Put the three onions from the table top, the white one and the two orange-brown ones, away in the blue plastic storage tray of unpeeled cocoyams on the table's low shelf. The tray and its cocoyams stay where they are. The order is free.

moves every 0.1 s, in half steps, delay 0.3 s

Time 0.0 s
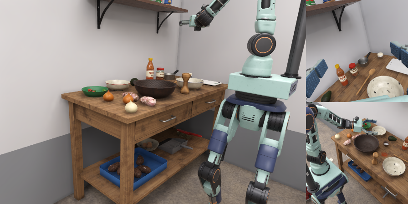C516 R566474622494507600600501506138e626410519

hold
R498502501
R493508504497500499500
R485516506495498498500
R473528509490496498500
R463540515486494498500
R453550518482494496500
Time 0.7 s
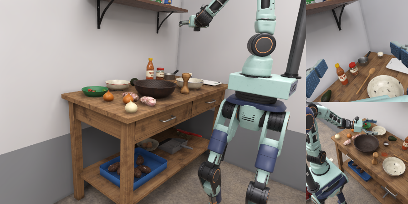C516 R565476623493508599600500507138e624410520

R446560517479492495500
R436566515479490495500e435514505
R427572516478490496500e426518500
R415576510475486495500e423524499
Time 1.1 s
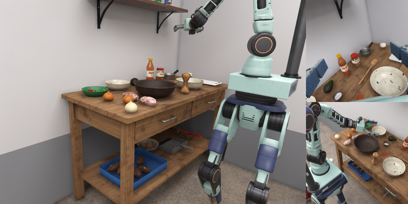C516 R555487626489521597599499511138e615412522

R410578509475484495500e420530499
R401578504476482497500e413536493
R393576497478480496500e413542489
R386574489478476496500e413550484
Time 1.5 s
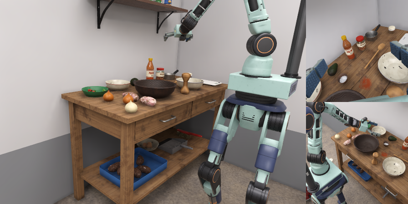C516 R537503630482538591598498520138e597417522

R380570481478472496500e414556477
R374564471479470495500e415564472
R370560457484468495500e423568468
R368554442486464494500e430572465
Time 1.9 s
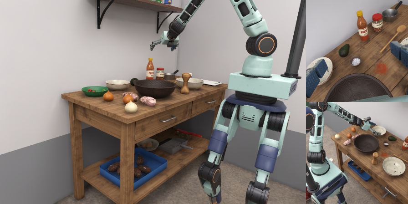C516 R513519628469553579593499536138e577428518

R368552429486460494500e435576462
R371552416486458491500e442578463
R379548405489458492500e452576464
R386550390490458489500e457578461
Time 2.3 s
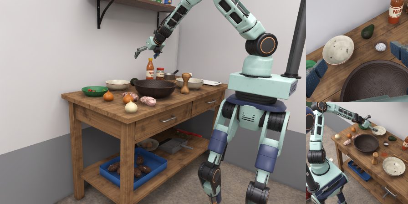C516 R485532617454563562581500559138e561445509

R401552383490458489500e466576461
R417554381491458487500e472574463
R433552384491460487500e481568463
R448550387494464488500e483562468
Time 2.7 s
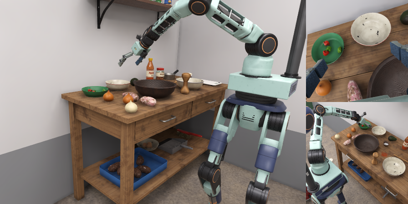C516 R461543594444572541559500581138e551462501

R463548398494468488500e490554472
R473542410494472489500e492546477
R481536424495476491500e495536482
R488528443496482493500e498526488
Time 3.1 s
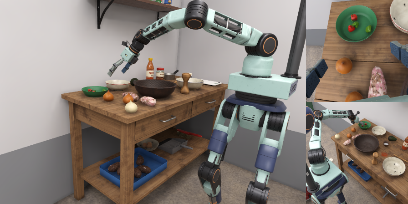C516 R449554570444580522536499593138e548476493

R494520463497488495500e498520492
R497510481
hold
hold
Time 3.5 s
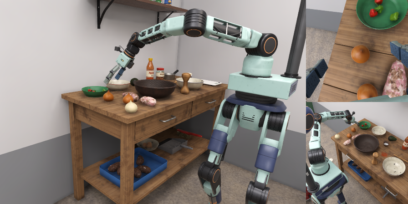C516 R446560557446583512522500598138e547483490

hold
hold
R499514503500500500462
R497532506
R494548510499502498500
